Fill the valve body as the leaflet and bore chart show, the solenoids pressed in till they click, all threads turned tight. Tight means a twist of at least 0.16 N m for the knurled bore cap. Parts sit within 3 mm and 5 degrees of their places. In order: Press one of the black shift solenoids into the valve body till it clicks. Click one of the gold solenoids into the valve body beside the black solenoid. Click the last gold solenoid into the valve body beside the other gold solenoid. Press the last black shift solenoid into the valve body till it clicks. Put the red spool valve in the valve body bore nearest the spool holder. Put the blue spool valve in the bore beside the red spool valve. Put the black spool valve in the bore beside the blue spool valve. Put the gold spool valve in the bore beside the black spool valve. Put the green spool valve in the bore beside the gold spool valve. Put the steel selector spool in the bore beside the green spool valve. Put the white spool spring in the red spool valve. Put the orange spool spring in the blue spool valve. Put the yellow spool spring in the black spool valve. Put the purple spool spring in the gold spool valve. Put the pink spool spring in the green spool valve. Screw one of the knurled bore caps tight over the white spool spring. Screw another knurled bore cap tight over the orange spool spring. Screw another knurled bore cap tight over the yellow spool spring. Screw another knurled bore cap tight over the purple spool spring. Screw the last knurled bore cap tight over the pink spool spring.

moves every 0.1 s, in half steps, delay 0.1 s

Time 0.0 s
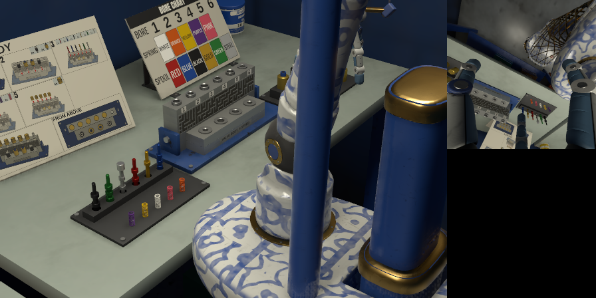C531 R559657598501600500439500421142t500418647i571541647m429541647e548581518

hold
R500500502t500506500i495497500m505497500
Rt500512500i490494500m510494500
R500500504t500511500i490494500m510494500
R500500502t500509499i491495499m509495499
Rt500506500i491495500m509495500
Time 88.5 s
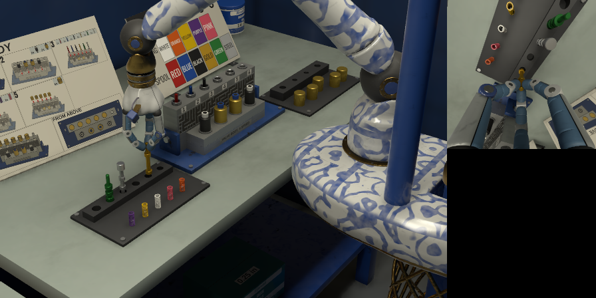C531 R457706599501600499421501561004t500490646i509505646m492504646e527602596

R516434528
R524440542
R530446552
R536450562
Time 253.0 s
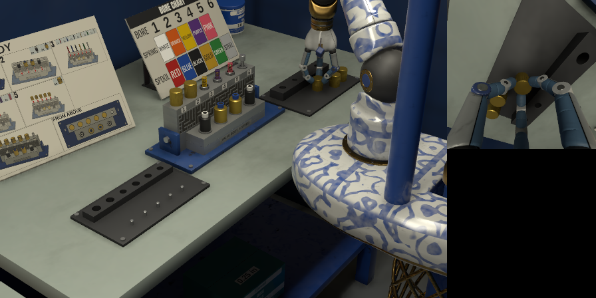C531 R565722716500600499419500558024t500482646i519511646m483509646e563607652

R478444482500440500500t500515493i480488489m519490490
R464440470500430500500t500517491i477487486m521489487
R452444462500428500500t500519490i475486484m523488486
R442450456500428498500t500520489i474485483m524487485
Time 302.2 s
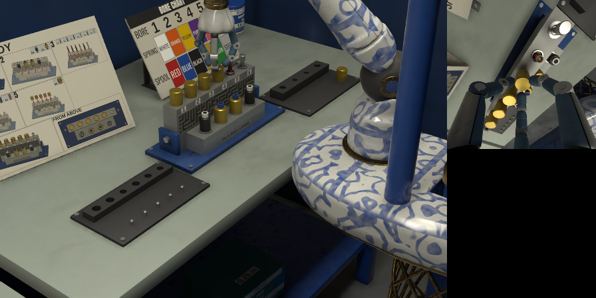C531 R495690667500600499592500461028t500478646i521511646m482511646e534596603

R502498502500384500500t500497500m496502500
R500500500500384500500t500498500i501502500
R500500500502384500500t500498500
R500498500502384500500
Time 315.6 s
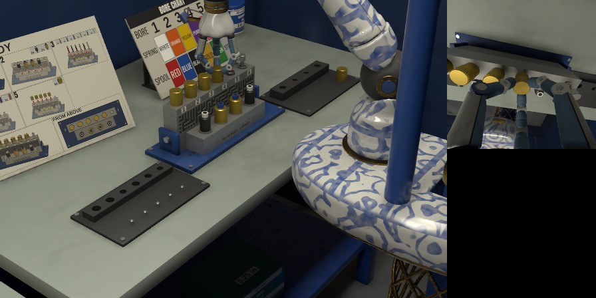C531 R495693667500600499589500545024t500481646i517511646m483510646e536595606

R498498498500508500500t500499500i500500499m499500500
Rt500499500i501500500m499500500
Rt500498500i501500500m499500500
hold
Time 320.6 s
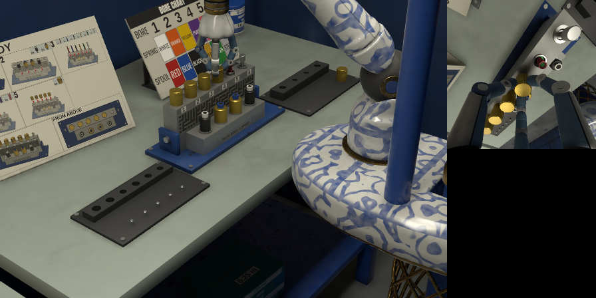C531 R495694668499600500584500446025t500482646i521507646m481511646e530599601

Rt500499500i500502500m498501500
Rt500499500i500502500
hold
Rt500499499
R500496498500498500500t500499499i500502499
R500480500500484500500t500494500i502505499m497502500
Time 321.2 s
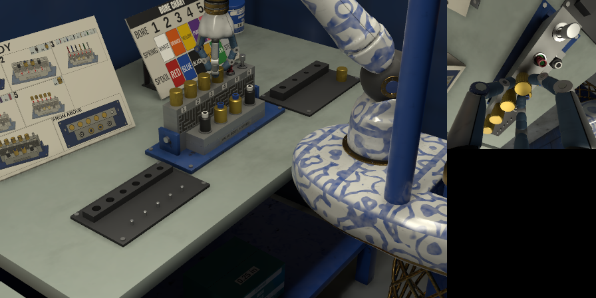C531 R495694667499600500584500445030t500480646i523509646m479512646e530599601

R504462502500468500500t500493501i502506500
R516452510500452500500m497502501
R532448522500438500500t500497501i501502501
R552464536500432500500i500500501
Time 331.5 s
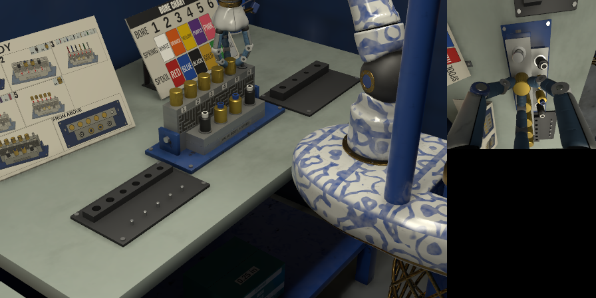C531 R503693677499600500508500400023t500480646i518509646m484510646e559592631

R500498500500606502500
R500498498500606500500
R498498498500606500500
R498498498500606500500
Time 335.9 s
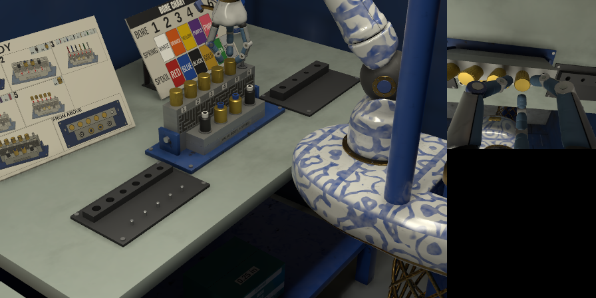C531 R503690677500600499576500565035t500474646i522513647m478513646e543593615

R500500500502384500500
R500500500502384500500
R500498500500386498500
R500500502500384498500
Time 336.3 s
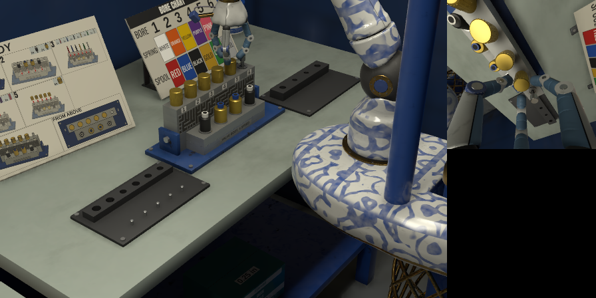C531 R503690677501600500497500600036t500474646i522513647m478513646e547592618

R502500500500384500500
R502500500500386500500
R500500500500384498500
R500500500500384498500
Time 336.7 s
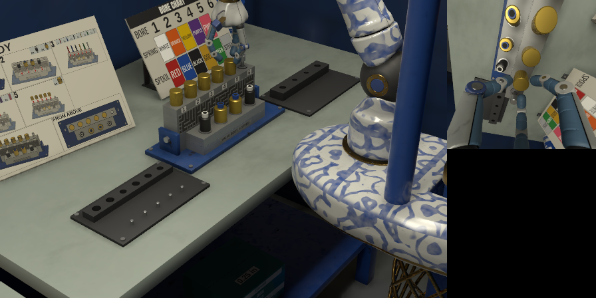C531 R503690677500600501427500569036t500474646i522513647m478513646e550591621

R500498500500384500500
R502498500500386500500
R502500500500386498500
R500502500500384498500
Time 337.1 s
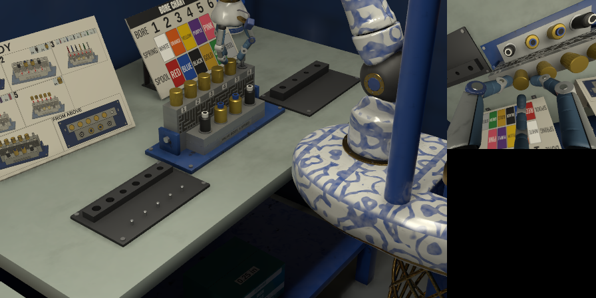C531 R503690677500600501403500476036t500474646i522513647m478513646e554590624

R500502500500384500500
R500502500500386500500
R500504500500386498500
R500508500500384498500
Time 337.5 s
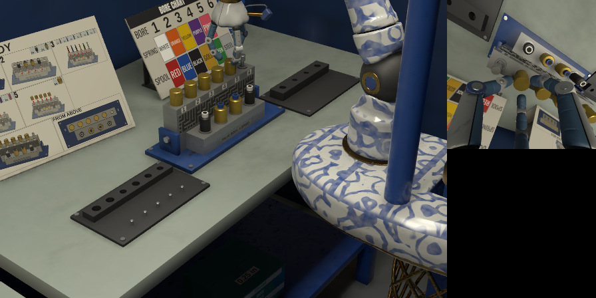C531 R503690677499600500458500409036t500474646i522513647m478513646e557591628

R500508500500384500500
R502506500500384500500
R502506500500390500500t500502500i498498500m502499500
R500504500500424500500t500505500i496497500m504498500
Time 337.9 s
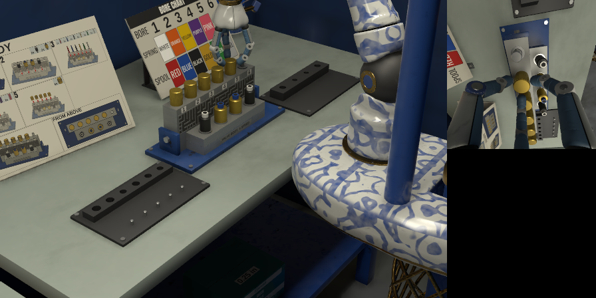C531 R503692677499600500534500406036t500474646i522513647m478513646e560592631

R500502502500462500500
R500500500500486500500t500505500i495498500m504498500
R500500500500496500500t500499500i499500500m504497500
Rt500507497i490494495m509495496
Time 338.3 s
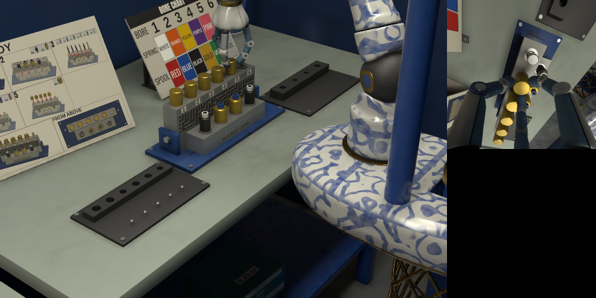C531 R503692677499600500567500426028t500479647i519511647m481511647e561592633

Rt500515493i481488489m519489490
R500500500500508500500t500516493m518490489e494498492
R500498500500546500500
R500498500500586502500
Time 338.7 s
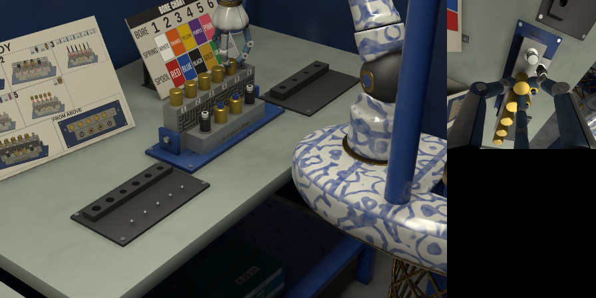C531 R503692677499600500561500421025t500480646i518509646m483510646e560592632

R500500500500602502500t500515493i479490489m518489490
R500498500500608500500t500517492i477489487m520487488
R500498500500608500500t500519490i474488484m522485485
R500498500500606500500i473487483m523484484
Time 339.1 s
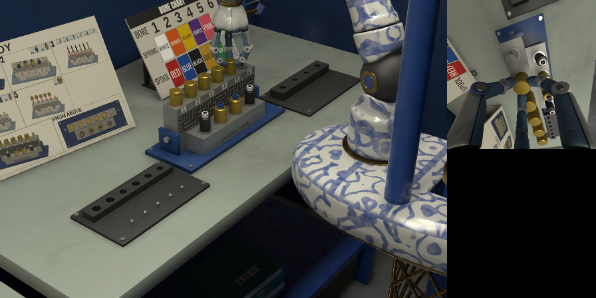C531 R503693677499600500498500400024t500480646i519509646m483511646e558591629

R500498500500608502500t500519490
R498498500500606502500
R498498500500606500500
R498498500500608500500
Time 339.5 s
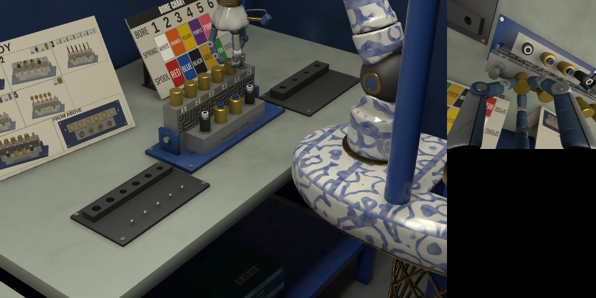C531 R503693678500600501419500441024t500480646i518509646m483511646e554591625

R498498500500608502500
R498498500500606502500
R498498500500606502500
R498498500500606502500i474488484
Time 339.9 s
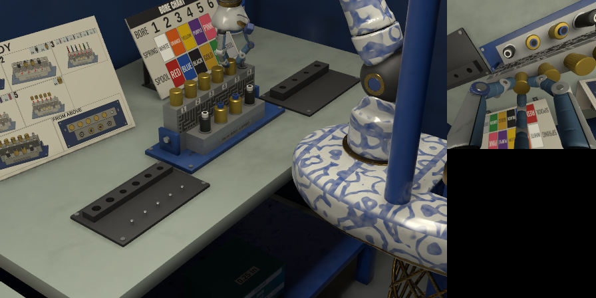C531 R503693677500600501400500509024t500480646i518509646m483510646e552591623

R498498500500606500500e480504482
R498498500500608500500
R498498500500606502500
R498498500500606502500
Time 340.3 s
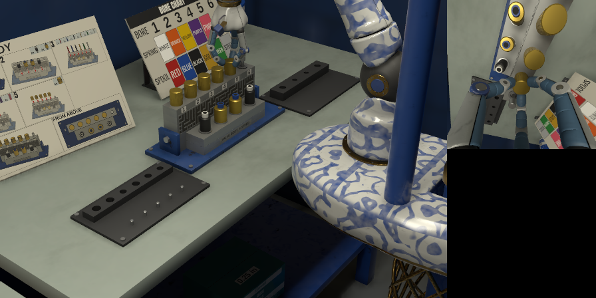C531 R503693677501600500447501585024t500480646i517509646m483510646e547592620

R498498500500606500500
R498498500500606500500
R498498498500606500500
R498498498500606500500
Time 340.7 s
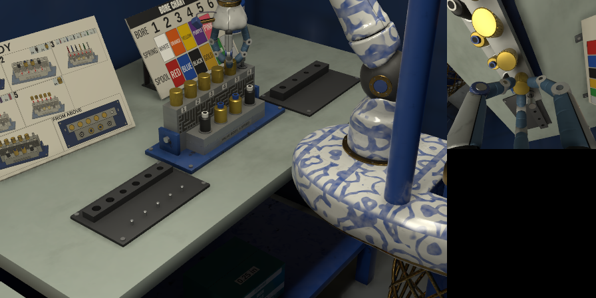C531 R503693678501600499526501597024t500480646i517510646m482510646e543594617

R498498500500608500500
R498498498500606500500e476508480
R498498498500606500500
R498498498500606500500
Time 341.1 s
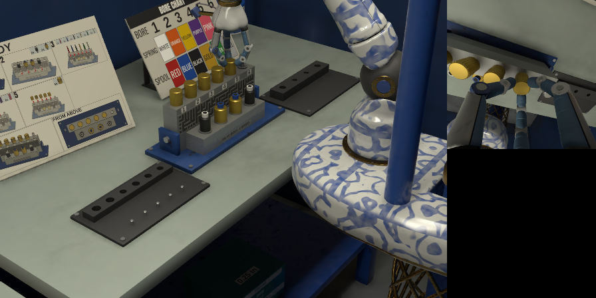C531 R503693678501600499583500556024t500481646i517510646m482510646e540595614

R498498498500606500500
R498498498500606500500
R498498498500608500500
R498498498498606500500
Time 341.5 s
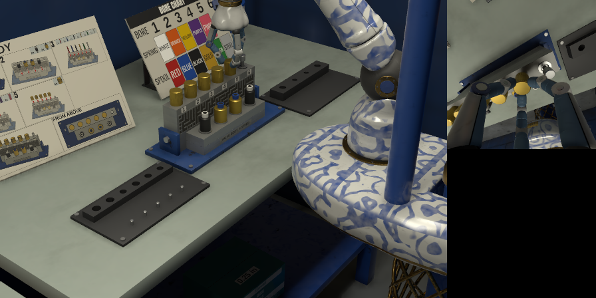C531 R503693678500600499595500468024t500481645i518510646m483511646e534598609

R498498498498606502500
R496498496500600502500
R496498496500562500500
R498498498498520500500
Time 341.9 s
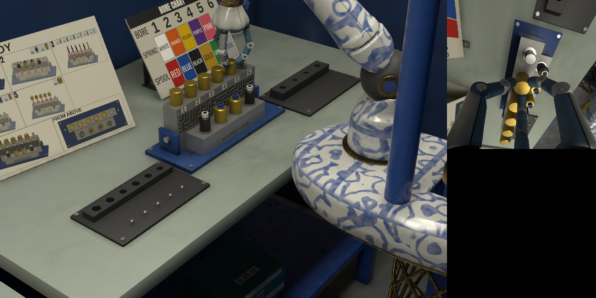C531 R503693678499600500547501412024t500481645i519510646m484510646e529600606

R498498498
hold
Rt500514493i478491489m518488489
R496496498t500505498i492497497m506496497
R498494498500494500500t500499500i501500500m499500500
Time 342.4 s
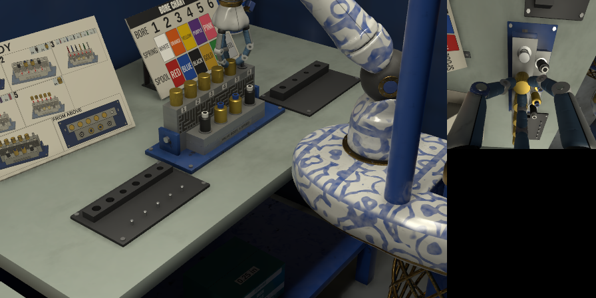C531 R503693678499600500543500410024t500481646i519510646m483511646e529601606

R498492498500474500500t500499500m499500500
R498490498500448500500t500498500i500500499m498501500
R500490498500416500500t500498500i500500499m498502500e518488510
R502490500500394500500i500500499m497502500
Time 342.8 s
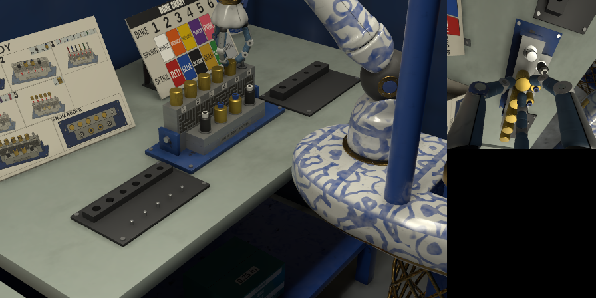C531 R503691677499600499574500433029t500478646i521511646m482512646e532598607

R502494500500386500500i501501500
R502498502502386500500t500498500m498501500
R500500502502386500500t500497500i501501500m498500500
R500500500500386498500i501501500
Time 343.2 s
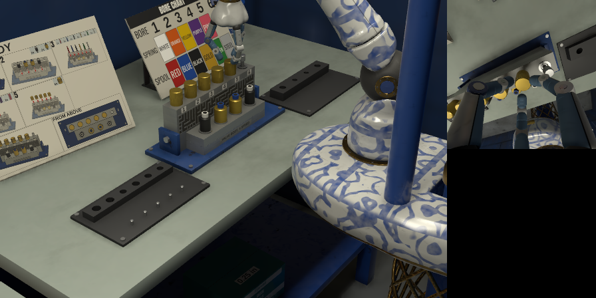C531 R503690677500600499599500515033t500476646i522512646m479513646e538595612

R502500500500384500500
R502500500500382500500t500499501m499500501
R500498500500382500500
R498498500500384500500
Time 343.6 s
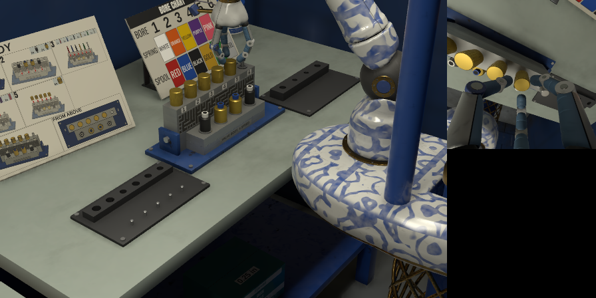C531 R503690677501600499559500580036t500474647i523512646m478513646e542594615

R500500500500384500500
R502500500500384500500
R500500500500384500500
R500500500500384500500
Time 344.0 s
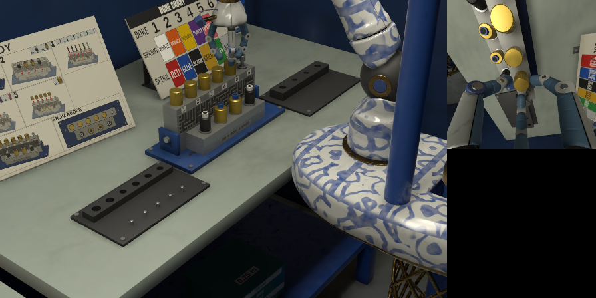C531 R503690677501600500464500593036t500474647i523512646m477513647e547592619

R500500500500384500500
R502500500500384500500
R502500500500384498500
R500498500502386498500
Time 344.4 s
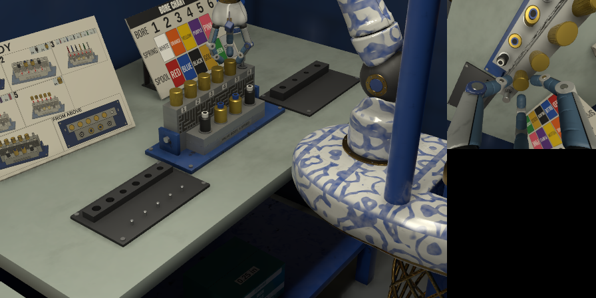C531 R503690677501600501405500531036t500474647i523512646m477513647e551591622

R500498500500384500500
R502500500500384500500
R500500500500386500500
R500500500500382498500
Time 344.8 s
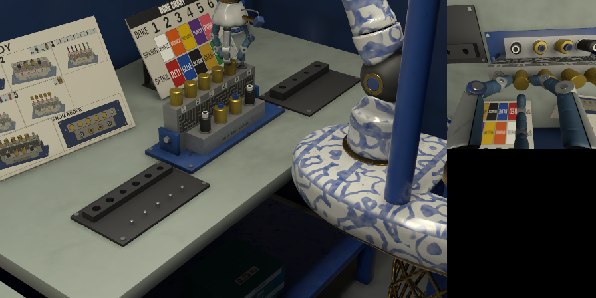C531 R503690677500600501411500455036t500474647i523512646m477513647e554591624

R500504500500384498500
R500506500500386500500
R500508500500384500500
R500508500500384500500e508504514
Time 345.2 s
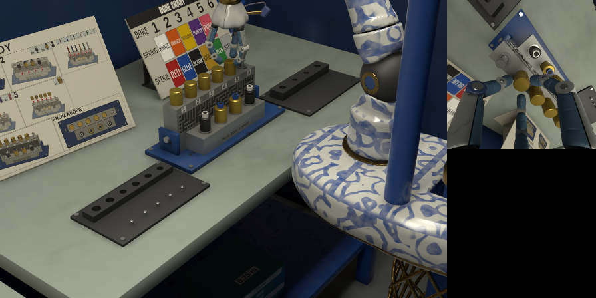C531 R503691677499600500479500402036t500474647i523512646m477513647e557591628

R500506502500384500500
R502506502500390498500t500504500i498500501m503498500
R502504500500424500500t500506500i496499501m505497500
R500502500500460500500t500506499i496498500
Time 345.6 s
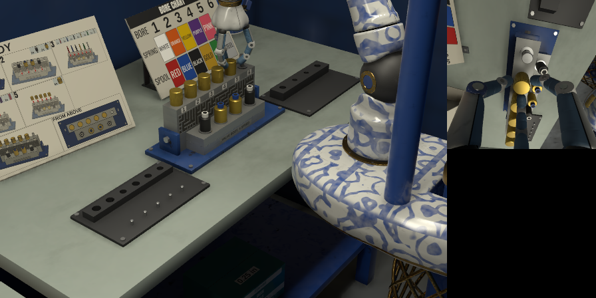C531 R503693678499600499562500421031t500477647i521512647m480511647e560592632

R500500500500486500500t500506500i495497500m505497500
R500500500500496500500t500501500i495497500m501500500
Rt500505498i494496497m507496497
Rt500513494i484490491m517490491
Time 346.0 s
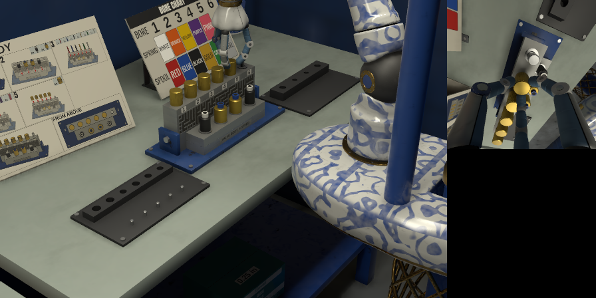C531 R503693677499600499567500426027t500479647i518511648m481510647e560592632

R500500500500508500500t500517492i481489488m521488488
R500498500500546500500t500516492
R500498500500586502500
R500498500500602502500t500516492i481488489m521488488
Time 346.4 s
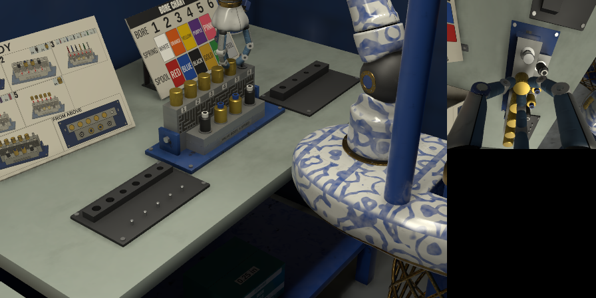C531 R503693677499600499548500412024t500480646i518511646m483510647e559592632

R500496500500606500500t500518491i478487486m523487486
R500496498500604500500t500520490i475485484m525485484
R500498498500606500500t500521489i474485483m526484483
R500498498500606500500
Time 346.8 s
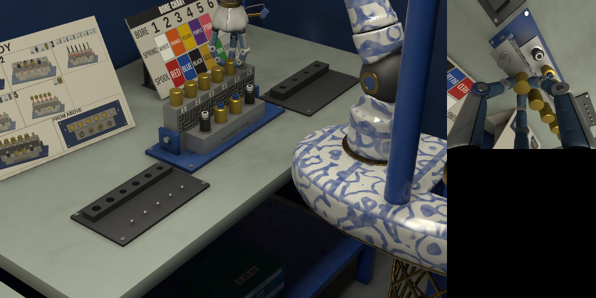C531 R503693678499600500469500405024t500481646i518510646m483510647e557591628

R500496498500606500500
R500496498500606500500
R498496498500606502500
R498496498500606502500e480500482
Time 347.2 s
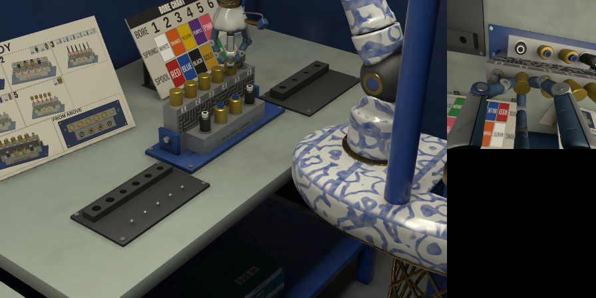C531 R503693678500600501406500467024t500480646i518510646m483509647e553591625

R498496498500606500500
R498496498500606500500
R498496498500606502500
R498496498500604502500
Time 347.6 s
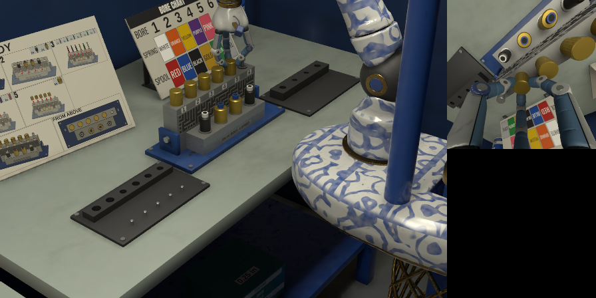C531 R503693678501600501411500545024t500480646i517510646m483509647e549592621

R498496498500606500500
R496496500500606500500
R496496500500604502500
R496496500500606502500i476484484
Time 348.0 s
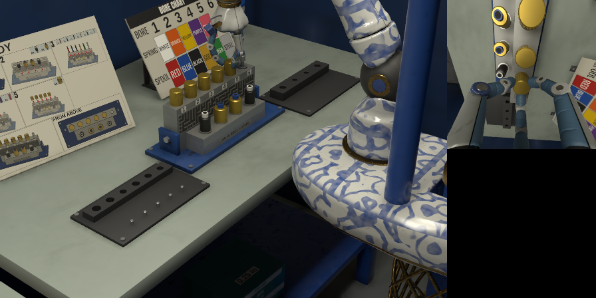C531 R503693677502600500462500592024t500480646i517511646m482509647e546592619

R498496500500606502500
R498496500500604502500
R496496500500604500500e478508482
R496496500500606500500
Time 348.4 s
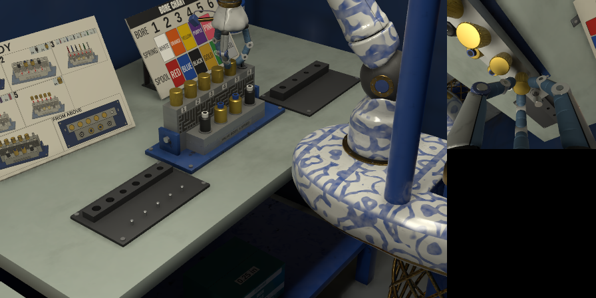C531 R503693677501600499549500587024t500481646i517510646m483509647e541594616

R496496500500602502500
R498496500500582502500
R498496500500556500500t500516492i481487489m521488488
R498496500500530500500t500505498i493495497m507496497
